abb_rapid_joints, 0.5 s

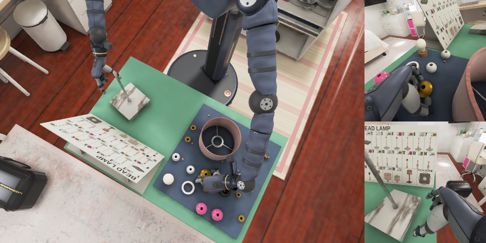R joints 67 33 -109 79 55 -8 71, 571 -48 69, -13 56 -82, 97 23 0, 59, tips 15 -4 125, 15 97 125, 6 43 75, -10 41 66, -22 39 59. L joints 34 53 -52 22 138 -64 -72, 462 546 8, -10 -41 -90, -97 24 0, 29, tips 16 -16 108, 16 -77 109, 7 -43 73, -10 -41 66, -21 -39 60. Torso joints 739. Base. Camera 602 554 1081, -18 -24 -95, -80 60 0
T_ROB_R: MoveAbsJ [67.4,32.8,-109.4,78.9,54.7,-7.5,71.3], vmax, fine, tool0;
T_ROB_R: g_MoveTo 59.5;
T_ROB_R: Set_thumb [15.0,-4.0,124.8];
T_ROB_R: Set_index [15.1,97.4,125.4];
T_ROB_R: Set_middle [6.2,43.4,74.6];
T_ROB_R: Set_ring [-9.8,40.7,66.2];
T_ROB_R: Set_little [-21.6,39.2,59.2];
T_ROB_L: MoveAbsJ [33.9,52.7,-52.1,22.1,138.5,-63.8,-72.3], vmax, fine, tool0;
T_ROB_L: g_MoveTo 29.1;
T_ROB_L: Set_thumb [15.7,-16.2,107.9];
T_ROB_L: Set_index [16.0,-77.2,108.6];
T_ROB_L: Set_middle [6.6,-43.4,73.4];
T_ROB_L: Set_ring [-9.7,-40.5,65.8];
T_ROB_L: Set_little [-21.1,-38.8,59.7];
Set_torso [739.1];
Set_base [0.0,0.0,0.0];

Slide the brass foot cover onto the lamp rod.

T_ROB_R: g_MoveTo 59.2;
T_ROB_R: Set_thumb [14.9,-4.0,124.8];
T_ROB_R: Set_index [15.2,96.9,125.0];
T_ROB_R: Set_middle [6.2,43.4,74.7];
T_ROB_R: Set_ring [-9.8,40.7,66.4];
T_ROB_R: Set_little [-21.4,39.2,59.2];
T_ROB_L: MoveAbsJ [33.6,52.9,-52.0,22.8,138.5,-63.5,-72.2], vmax, fine, tool0;
T_ROB_L: g_MoveTo 22.9;
T_ROB_L: Set_thumb [16.5,-20.8,106.3];
T_ROB_L: Set_index [16.1,-74.0,107.0];
T_ROB_L: Set_middle [6.6,-43.4,73.2];
T_ROB_L: Set_ring [-9.7,-40.0,65.4];
T_ROB_L: Set_little [-20.8,-38.7,59.8];
